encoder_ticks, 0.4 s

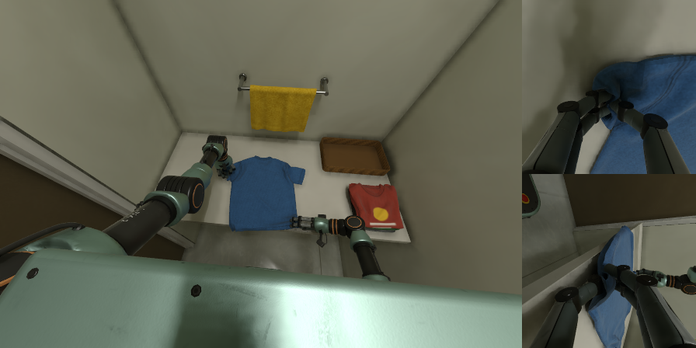R joints -10 12 80 80 -76 -106, 363 -116 38, 12 89 -44, 6 44 90, 0, tips 0 -6 146, 12 1 146, -12 6 148. L joints 42 -1 31 0 -73 116, 603 228 18, 0 0 -100, 42 -91 0, 0, tips 0 9 145, 12 -4 146, -12 -3 147. Torso joints 842. Base. Head 5 57. Camera 123 5 790, 54 5 -84, 9 -100 0
1936,2187,2955,2953,1178,843,0,0,-6,146,12,1,146,-12,6,148,2528,2039,2399,2044,1219,3363,0,0,9,145,12,-4,146,-12,-3,147,842,0,0,2048,2105,2696

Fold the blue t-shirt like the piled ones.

1936,2187,2955,2953,1178,843,0,0,25,126,12,-21,133,-12,-21,133,2494,2025,2503,2033,1147,3349,0,0,-21,127,12,18,133,-12,21,133,842,0,0,2048,2105,2696
